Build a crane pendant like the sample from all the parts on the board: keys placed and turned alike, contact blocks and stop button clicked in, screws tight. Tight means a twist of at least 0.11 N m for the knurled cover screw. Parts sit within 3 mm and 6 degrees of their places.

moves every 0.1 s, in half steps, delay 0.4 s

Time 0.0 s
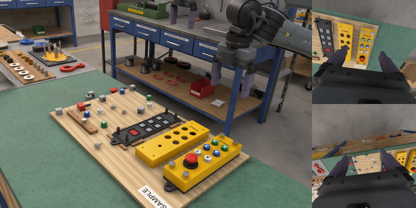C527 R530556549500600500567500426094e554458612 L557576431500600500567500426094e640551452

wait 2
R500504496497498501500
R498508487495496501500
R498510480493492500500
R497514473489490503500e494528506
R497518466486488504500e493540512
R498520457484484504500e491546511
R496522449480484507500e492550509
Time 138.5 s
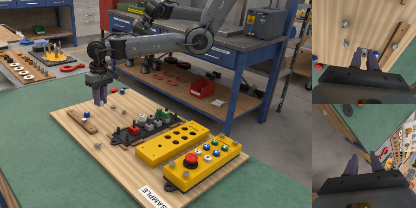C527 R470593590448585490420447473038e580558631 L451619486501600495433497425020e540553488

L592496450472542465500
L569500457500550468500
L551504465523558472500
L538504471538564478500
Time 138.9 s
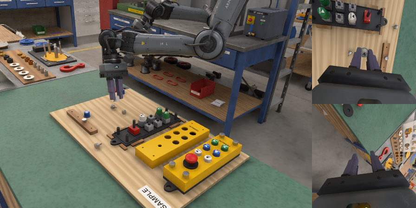C527 R470594589448585490420447473038e580558631 L474611474517588455415490448020e548553465

L534504474542568483500
L532504473542570488500
L532502473541570494500
L532502473538572499500
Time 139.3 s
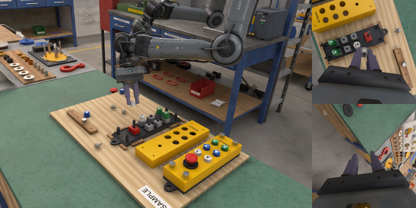C527 R470593589448585490420447473038e580558631 L485611467517589457402510484020e559555460

L535512472534570501500
L538524476529564506500
L527534486519542504500
L515538495506518501500
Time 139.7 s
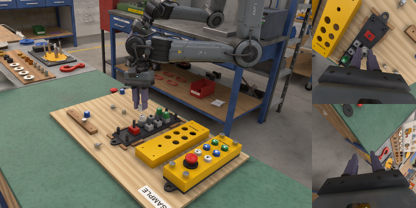C527 R470594589448585490419447473038e580558630 L492611461507598483410513541020e577559474

L503526495
L499512497
L499504502500500500500
hold
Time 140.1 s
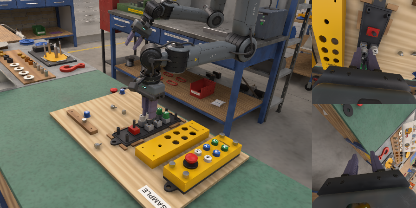C527 R470594590448585490419447473038e580558631 L499618457501600500432500573020e579560495

hold
hold
hold
hold
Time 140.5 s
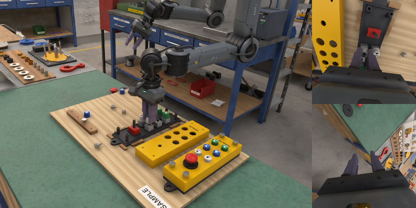C527 R470593589448585490420447473038e580558631 L499620457500600500433501574020e580560493

hold
L498500499
L499502497502498501500
L499504497
L500506500
L500508500
L500510500
L500510500
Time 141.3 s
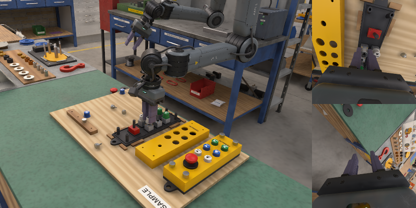C527 R470593589448585490420447473038e580558631 L499621456500600500432500574020e580560493

L500512500
hold
hold
hold
L500496500
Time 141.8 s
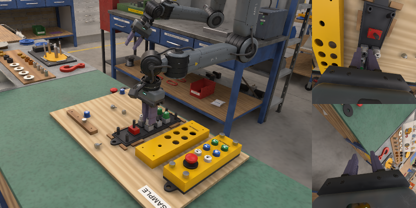C527 R470594589448585490420447473038e580558631 L499622456500600501432500574020e580560493

L501480498
L500486500
hold
hold
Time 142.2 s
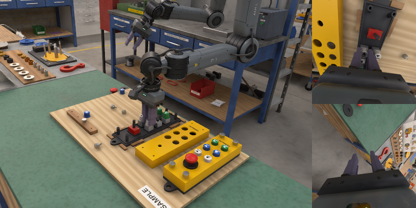C527 R470594589448585490420447473038e580558631 L499623457500600500432500574020e580560492

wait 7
L499502502
L499504502
L500504500
L500508500
L500512500
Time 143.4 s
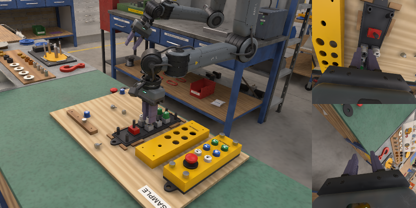C527 R470593589448585490420447473038e580558631 L499620456500600500432500574020e580560494

L500510500
L500508500
hold
L500502500
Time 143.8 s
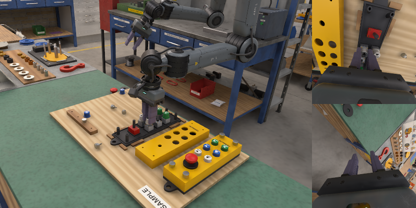C527 R470593589448585490420447473038e580558631 L499622457500600500432500574020e580560493

hold
hold
L500502500498500499510
L500502500498500499508
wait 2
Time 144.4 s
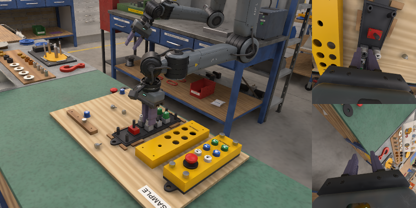C527 R470593589448585490420447473038e580558631 L499623457500600500432500574020e580560492

hold
hold
L500490500
L500470500
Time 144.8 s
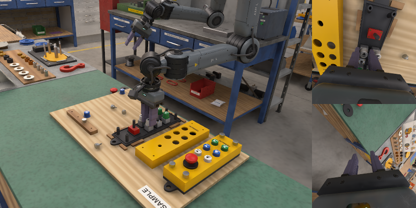C527 R470594589448585490420447473038e580558631 L499623457500600500432501574030e580560491

L488464505500486500500
L467474513500458500500
L448486521500436500500
L441494521500424500500
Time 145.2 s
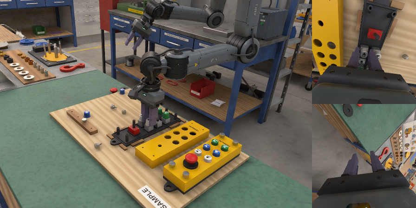C527 R470593589448585490420447473038e580558631 L499622457500600500432501574028e580560492

L440498523500420500500
L439500524500420500500
L437500523500420500500
L437500523500418500500
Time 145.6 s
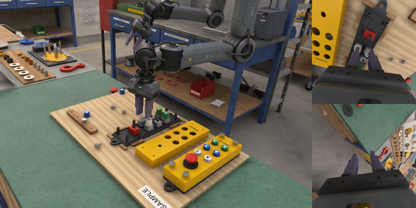C527 R470593589448585490420447473038e580558631 L493617459500600500414500551028e576561492

L439500524499418502500
L441500525499420502500
L440500523500420500500
L437500523500420500500
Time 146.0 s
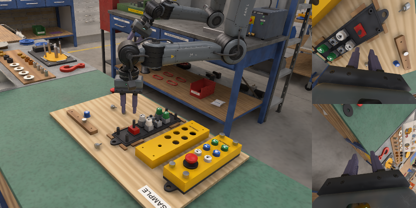C527 R470593589448585490420447473038e580558631 L479616464501600500400501492028e566560487

L437498523500420500500
L440498523500420500500
L440500523499420502500e425472521
L439500524500420500500e421464528
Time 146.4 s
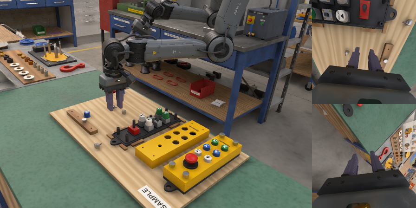C527 R470593589448585490420447473038e580558631 L464617470500600500430500428028e550557485

L439508524500422500500
L441526521498424499500
L455538517498440499500
L474538513499466502500
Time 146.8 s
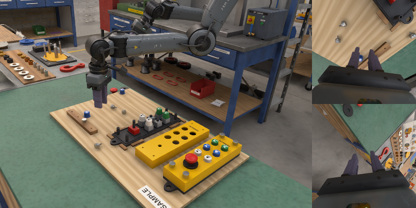C527 R470594589448585490420447473038e580558631 L452617475500600500478500403028e538553488

L491530507499486502500
L499514502
hold
hold
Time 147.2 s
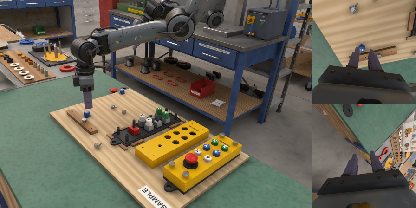C527 R470593590447585491420447473038e580558631 L439622479501600500533500405028e521542494

hold
hold
hold
hold
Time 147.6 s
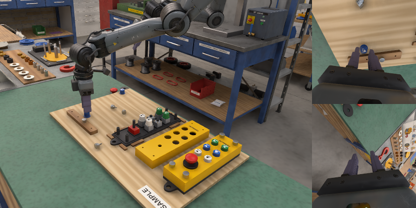C527 R470593589448585490420447473038e580558631 L438625480500600500539500408028e518539495

L502514501502500501500
L501528503
L500530500
L498522499500500500472
L498510499
hold
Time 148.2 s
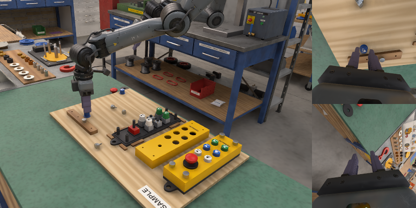C527 R470593589448585490420447473038e580558631 L438627480500600500538500408028e518540495

hold
L500496500
L500474500
L503448499
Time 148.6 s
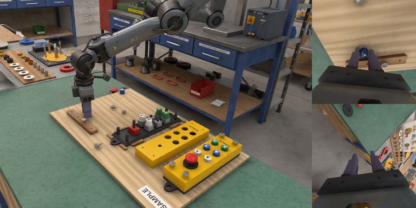C527 R470593589448585490420447473038e580558631 L438632480500600500538500408025e516538494

L520424493500510500500
L542416488498522499500
L575442484500536500500
L600472480501550498500
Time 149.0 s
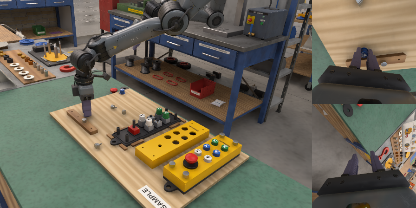C527 R470593589448585490420447473038e580558631 L438629480500600500538500408020e517539494

L617492474499558497500
L620500471501562498500
L621502472501562498500
L621502472500560500500
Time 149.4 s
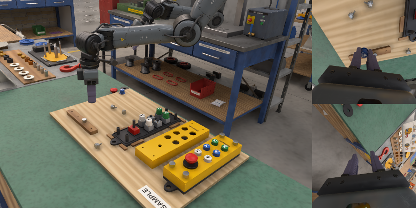C527 R470593589448585490420447473038e580558630 L447613478499600500523500403020e532550490

L621502469500560500500
L620502471499560497500e615500505
L611512473498558499500e604494520
L596524475500550500500
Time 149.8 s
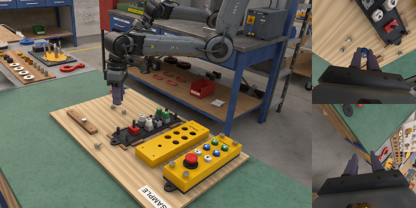C527 R470593589448585490419447473038e580558630 L473612472499600500477500403020e560559482

L561534487500530500500
L522538494498512499500
L501528498498504499500
L498512499
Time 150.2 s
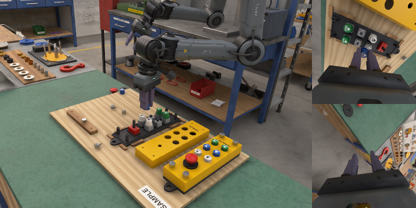C527 R470594589448585490419447473038e580558630 L499613466499600500436500423020e586560484

hold
L500500500
hold
hold
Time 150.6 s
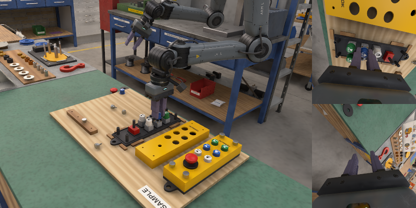C527 R470593589448585490420447473038e580558630 L507621464500600500426500433020e591559491

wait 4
L501500498
L501502498
L500504500
L500508500
L500512500
L500512500
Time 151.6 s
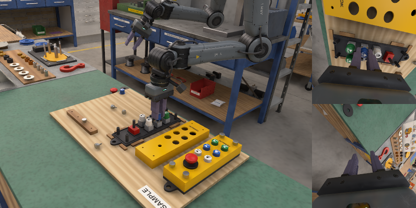C527 R470593589448585490420447473038e580558631 L507621464500600500426500433020e591559491

L500508500
hold
hold
hold
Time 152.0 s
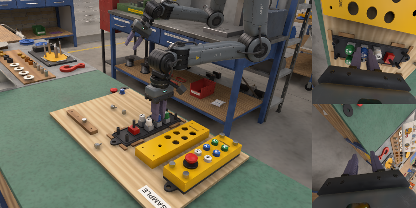C527 R470593589448585490420447473038e580558631 L507622464500600500426500433020e591559492

L502502501500502500510
L502502501500502500508
hold
hold
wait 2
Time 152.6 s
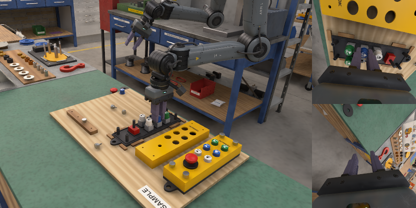C527 R470594589448585490420447473038e580558631 L507623464500600500426500433020e591559493

L500490500500500500509
L500470500
L487462513494498503500
L466472542481498509500
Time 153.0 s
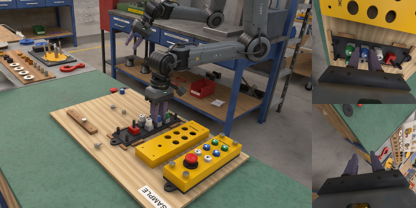C527 R470593589448585490420447473038e580558631 L507623464500600500425500433028e591559493

L453486568473498514500
L449494579472498516500
L448498581475498515500e405478370
L449498579475498515500e377474402
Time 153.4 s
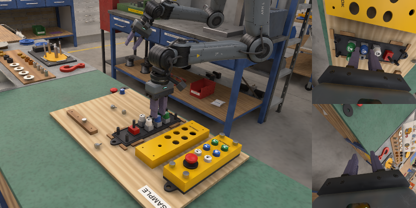C527 R470593589448585490420447473038e580558630 L506618465499600498426498433028e593559488

L449498579476498514500e362474446
L447498582485498510500e380490506
L443498592e415510557
L445500605512498495500e460528595
